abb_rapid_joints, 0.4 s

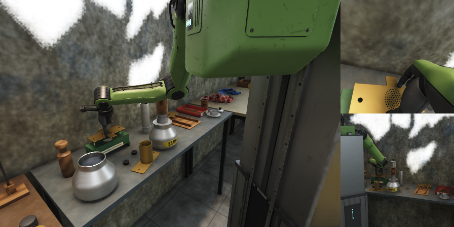R joints -5 40 95 -85 84, 395 -502 122, -1 -5 -100, 19 -98 5, 35, tips 16 13 125, 15 82 126, 6 45 62, -10 43 56. Torso joints 879. Base. Camera 224 304 480, -16 -93 -34, -98 18 -2
MoveAbsJ [-4.5,39.9,94.7,-85.1,83.9], vmax, fine, tool0;
g_MoveTo 35.4;
Set_thumb [15.9,13.2,124.6];
Set_index [14.7,82.3,125.7];
Set_middle [6.4,44.9,62.4];
Set_ring [-10.1,42.5,56.3];
Set_torso [878.8];
Set_base [0.0,0.0,0.0];

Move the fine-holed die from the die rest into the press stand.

MoveAbsJ [-4.0,39.2,93.5,-84.8,83.1], vmax, fine, tool0;
g_MoveTo 20.1;
Set_thumb [17.3,40.5,119.3];
Set_index [17.7,53.5,120.3];
Set_middle [6.4,44.4,62.8];
Set_ring [-10.1,42.6,56.2];
Set_base [-0.1,0.0,0.0];
